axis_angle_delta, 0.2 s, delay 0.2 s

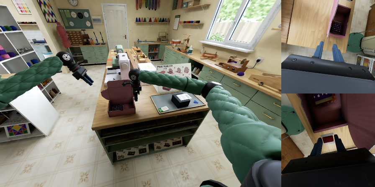R 741 -129 128, -1 0 -100, 100 -7 0, 39. L 843 192 261, -6 -50 -87, -100 5 3, 30. Base. Head -14 36. Camera 150 -21 620, 78 -20 -60, -24 -97 0

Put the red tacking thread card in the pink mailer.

right position: 1.0 6.6 -3.7; rotation: 0.14 -0.32 0.94 1.5; gripper: 3.4
left position: 0.0 0.1 -0.1; rotation: -1.00 -0.01 0.09 0.1
head: 0.0 -0.2
